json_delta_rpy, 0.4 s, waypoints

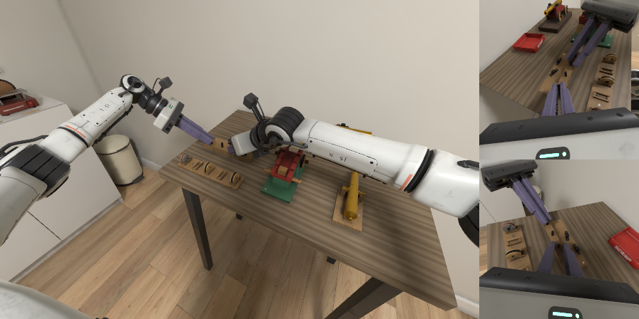R 600 229 38, 45 61 -65, 80 -60 0, 22. L 612 334 38, 30 -70 -65, -92 -40 0, 7. Base. Head 22 39. Camera 149 32 389, 72 29 -63, 37 -93 0

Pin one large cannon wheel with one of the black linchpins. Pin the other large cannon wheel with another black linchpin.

{"right": {"position": {"x": -0.1, "y": 0.1, "z": 2.1}, "grip": 0.00}, "left": {"position": {"x": 0.0, "y": -0.1, "z": 2.0}, "rotation": {"roll": 0.1, "pitch": 0.0, "yaw": 0.0}, "grip": 0.00}, "head": {"pan": 0.1, "tilt": 0.0}}
